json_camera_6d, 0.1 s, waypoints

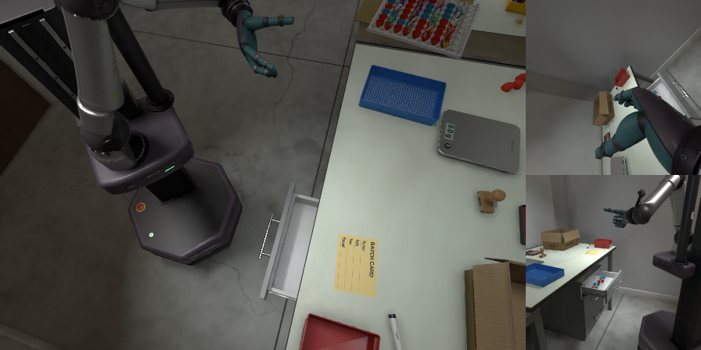R 37 -294 664, 87 34 -35, -36 93 0, 96, tips 15 -10 123, 21 104 125, 4 105 125, -13 106 122, -28 103 103. Camera 1278, -6 -42 -91
{"arm": {"position": [0.037, -0.294, 0.664], "rotation": [-0.323, -0.124, -0.938, -0.362, 0.932, 0.002], "gripper": 0.096, "thumb": [0.015, -0.010, 0.123], "index": [0.021, 0.104, 0.125], "middle": [0.004, 0.105, 0.125], "ring": [-0.013, 0.106, 0.122], "little": [-0.028, 0.103, 0.103]}}

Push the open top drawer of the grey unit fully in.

{"arm": {"position": [0.054, -0.270, 0.673], "rotation": [-0.145, -0.248, -0.958, -0.343, 0.921, -0.186], "gripper": 0.088, "thumb": [0.015, -0.003, 0.125], "index": [0.021, 0.100, 0.126], "middle": [0.004, 0.102, 0.125], "ring": [-0.013, 0.107, 0.122], "little": [-0.028, 0.101, 0.104]}}
